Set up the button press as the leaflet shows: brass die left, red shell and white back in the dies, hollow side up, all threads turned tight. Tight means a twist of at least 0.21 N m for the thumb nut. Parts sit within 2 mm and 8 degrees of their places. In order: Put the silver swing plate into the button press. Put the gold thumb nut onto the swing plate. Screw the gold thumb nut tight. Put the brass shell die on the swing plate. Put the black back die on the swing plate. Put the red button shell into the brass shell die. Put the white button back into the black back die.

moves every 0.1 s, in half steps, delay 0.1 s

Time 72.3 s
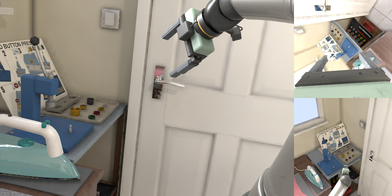C516 R515528448451564560529576442104e560499324

R418528501535458443500e492492519
R416528502533456442495
R415528504531456442500
R416528502529456441500
R416528502528456443500
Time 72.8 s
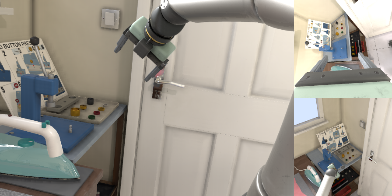C516 R491536448463568563583555490099e556496330

R413530503522458446500
R411530503519464451497e462488554
R418528501515474466500e463492550
R429524500508482481500e468496546
R446518500503490490500e474498536
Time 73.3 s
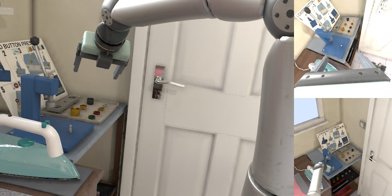C516 R468544449472571565596513527096e548493345

R459514500
R477506500
R493502499
hold
hold
